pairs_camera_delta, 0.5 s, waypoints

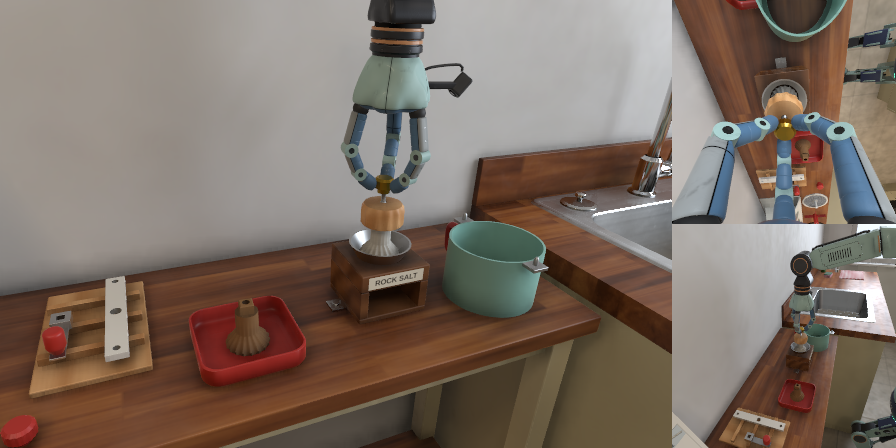R 63 -58 608, -4 91 42, -24 40 -89, 20, tips 0 -16 146, 16 9 146, -17 10 146. Base. Camera 381, 3 -91 -42

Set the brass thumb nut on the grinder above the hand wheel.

position x=+0 y=+8 z=+4 grip=-15 thumb thumb_x=+0 thumb_y=+12 thumb_z=-6 index index_x=-15 index_y=-10 index_z=-8 middle middle_x=+15 middle_y=-9 middle_z=-8 | base forward=+0 left=+0 turn_left=+0.0
